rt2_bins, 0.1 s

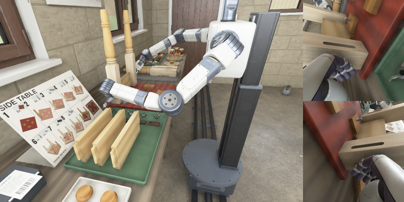R 690 -255 819, 57 9 -82, -4 100 8, 59, tips 15 9 124, 21 84 126, 4 82 126, -13 85 121, -27 87 109. L 689 226 819, 56 -9 -82, 5 100 -8, 59, tips 15 -10 124, 21 -85 126, 4 -83 126, -12 -85 121, -27 -83 111. Base. Camera 215 994 1284, 22 -85 -47, -97 -23 -3

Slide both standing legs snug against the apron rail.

0 127 128 128 128 128 128 89 128 128 128 128 128 128 128 129 128 128 128 128 128 128 128 128 128 128 128 128 128 89 128 128 128 128 128 128 128 128 128 128 128 128 128 128 128 128 128 128
